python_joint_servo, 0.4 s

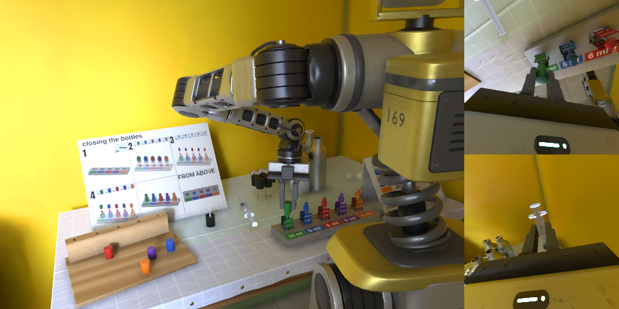R joints 10 55 -31 117 -35 -40 87, 538 -292 1045, 100 0 -2, 0 -100 0, 15. L joints 77 34 -110 106 -99 75 -127, 334 135 846, -19 8 -98, -36 -93 0, 21. Torso joints 473. Base. Camera -532 367 1293, 94 -9 -31, -11 -99 -4
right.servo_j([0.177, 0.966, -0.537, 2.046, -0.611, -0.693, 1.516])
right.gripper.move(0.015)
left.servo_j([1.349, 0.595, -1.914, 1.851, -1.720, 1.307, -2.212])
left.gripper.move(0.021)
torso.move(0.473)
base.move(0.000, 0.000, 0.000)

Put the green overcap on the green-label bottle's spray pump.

right.servo_j([0.179, 0.967, -0.537, 2.047, -0.609, -0.694, 1.515])
right.gripper.move(0.000)
left.servo_j([1.311, 0.674, -1.860, 1.869, -1.710, 1.258, -1.804])
left.gripper.move(0.013)
